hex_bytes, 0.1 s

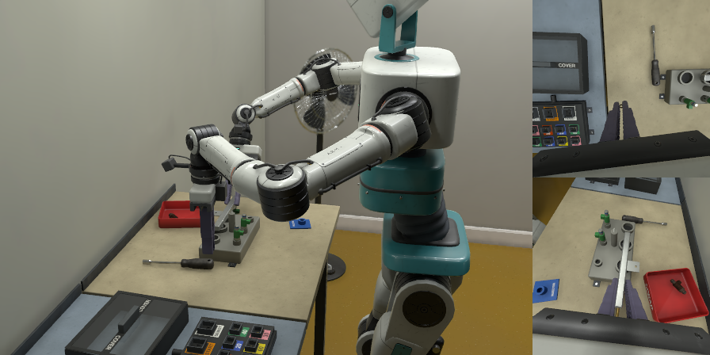R -101 745 1682, -12 84 -54, -97 0 22, 17. L -134 686 1289, 0 100 0, 10 0 99, 7. Base. Camera 1588, 0 37 93, 100 0 0

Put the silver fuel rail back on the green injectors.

8128007E5800800800FF9800800800800800800FFE800800800
